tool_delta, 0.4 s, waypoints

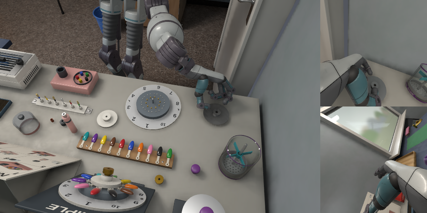R -653 310 613, 26 -5 -97, -96 13 -26, 119, tips 21 -14 152, 30 130 154, 6 130 155. L 201 634 462, 23 71 -66, -95 0 -32, 29, tips 24 -24 134, 24 -92 136, 8 -54 93. Base. Camera 670, 0 81 59, 100 0 0

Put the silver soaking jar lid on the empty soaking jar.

R500500500 L491502529500500500499t500499500i500502500m500500499
